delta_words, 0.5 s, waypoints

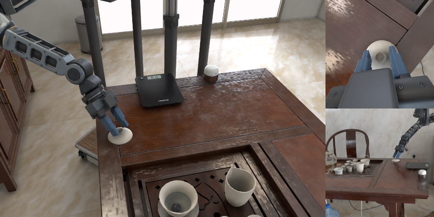R -143 620 687, 53 79 -31, -50 -1 -87, 40. Camera 655, 0 62 79, 100 0 0

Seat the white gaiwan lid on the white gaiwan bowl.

R down 1 close 4
